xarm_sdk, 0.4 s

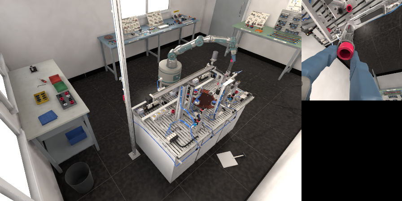R 680 424 1183, 19 28 -94, -70 71 7, 37. Base. Camera 1522 -1584 2240, -57 46 -68, 62 78 0
arm.set_servo_cartesian([679.7, 423.6, 1183.4, 175.8, 19.0, -136.9])
arm.set_gripper_position(353)
base.move(0.0, 0.0, 0.0)

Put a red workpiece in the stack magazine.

arm.set_servo_cartesian([680.0, 424.2, 1174.4, 175.5, 19.0, -136.9])
arm.set_gripper_position(297)
base.move(0.0, 0.1, 0.0)
